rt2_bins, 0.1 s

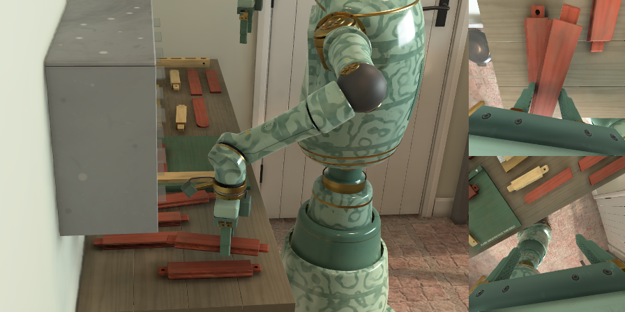R 333 -241 286, 0 0 -100, 0 -100 0, 110. L 260 557 58, 0 1 -100, 3 -100 -1, 45. Base. Camera 101 1762 867, 11 -89 -44, -99 -14 4

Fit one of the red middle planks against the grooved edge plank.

0 128 128 128 128 128 128 0 138 107 127 128 129 112 177 128 128 128
